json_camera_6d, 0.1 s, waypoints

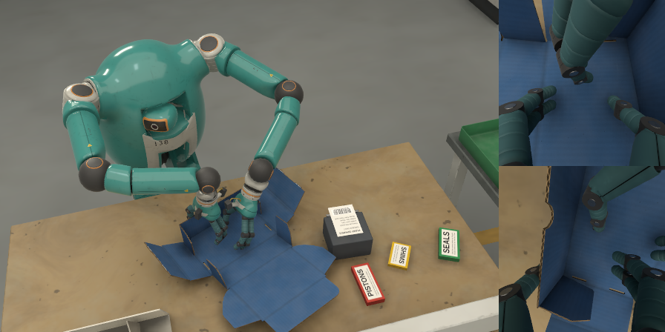R -134 193 1663, -8 66 75, 81 48 -33, 91, tips 0 -56 145, 12 52 147, -12 53 147. L -54 215 1674, -37 86 35, -55 -51 67, 76, tips 0 47 145, 12 -45 147, -12 -46 146. Base. Camera 2180, -5 -72 -69
{"right": {"position": [-0.134, 0.193, 1.663], "rotation": [0.579, -0.578, 0.575, 0.811, 0.481, -0.332], "gripper": 0.091, "thumb": [0.000, -0.056, 0.145], "index": [0.012, 0.052, 0.147], "middle": [-0.012, 0.053, 0.147]}, "left": {"position": [-0.054, 0.215, 1.674], "rotation": [-0.747, -0.059, -0.662, -0.549, -0.507, 0.665], "gripper": 0.076, "thumb": [0.000, 0.047, 0.145], "index": [0.012, -0.045, 0.147], "middle": [-0.012, -0.046, 0.146]}, "base": [0.000, 0.000, 0.000]}

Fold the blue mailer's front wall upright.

{"right": {"position": [-0.130, 0.212, 1.676], "rotation": [0.579, -0.576, 0.577, 0.802, 0.532, -0.272], "gripper": 0.074, "thumb": [0.000, -0.048, 0.146], "index": [0.012, 0.052, 0.147], "middle": [-0.012, 0.052, 0.147]}, "left": {"position": [-0.054, 0.225, 1.685], "rotation": [-0.755, -0.041, -0.654, -0.550, -0.504, 0.666], "gripper": 0.076, "thumb": [0.000, 0.048, 0.145], "index": [0.012, -0.045, 0.146], "middle": [-0.012, -0.046, 0.146]}, "base": [0.000, 0.000, 0.001]}
